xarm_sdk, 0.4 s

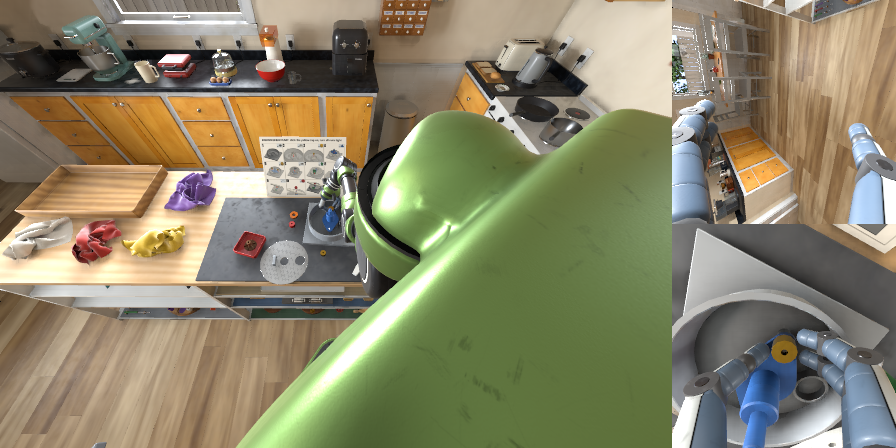R 491 -588 70, 0 -1 -100, -45 -89 1, 28, tips 0 -23 146, 12 21 147, -12 22 147. L 408 407 267, 71 41 -57, -49 -28 -82, 126, tips 0 75 145, 12 -74 147, -12 -74 147. Base. Head -54 56. Camera 75 -60 922, 33 -45 -83, -81 -59 0
right.set_servo_cartesian([490.9, -587.8, 70.2, 179.3, -0.4, -26.5])
right.set_gripper_position(187)
right.move_thumb(0.0, -23.1, 145.7)
right.move_index(11.5, 21.2, 146.7)
right.move_middle(-11.5, 22.2, 147.0)
left.set_servo_cartesian([408.1, 407.0, 266.7, -124.7, 0.1, -60.0])
left.set_gripper_position(850)
left.move_thumb(0.0, 75.2, 145.4)
left.move_index(11.5, -74.1, 146.5)
left.move_middle(-11.5, -74.1, 146.5)
base.move(0.0, 0.0, 0.0)
head.move(-53.8, 55.8)

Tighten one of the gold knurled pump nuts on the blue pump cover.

right.set_servo_cartesian([490.7, -586.3, 71.8, 180.1, 0.2, -0.1])
right.set_gripper_position(188)
right.move_thumb(0.0, -23.5, 145.7)
right.move_index(11.5, 21.4, 146.7)
right.move_middle(-11.5, 21.6, 147.0)
left.set_servo_cartesian([408.1, 407.1, 266.7, -124.8, 0.1, -60.0])
base.move(0.1, 0.0, 0.0)
